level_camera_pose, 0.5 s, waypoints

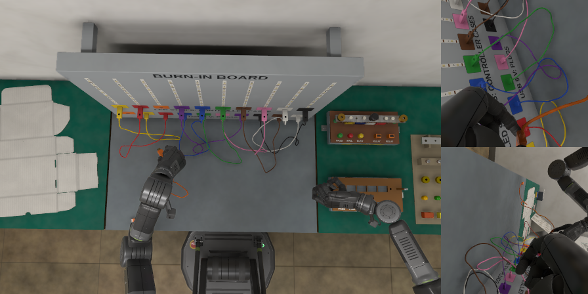R 355 1112 23, -33 59 74, -91 0 -41, 16, tips 17 25 106, 17 69 108, 7 44 74, -10 40 66, -21 39 60. L -174 1050 101, -52 77 37, -81 -31 -49, 3, tips 15 -35 124, 17 -61 125, 7 -45 62, -10 -43 56, -22 -42 51. Base. Camera 1275, 1 99 13, 100 -1 0
R589778256467559574409500459016t500500500i500500500m500500500r500500500l500500500 L457762275448577537419469451003t500500500i500500500m500500500r500500500l500500500 B500500500

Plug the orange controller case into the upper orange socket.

Rl501500501 L452763289472571564404482477000t505479492i503521491
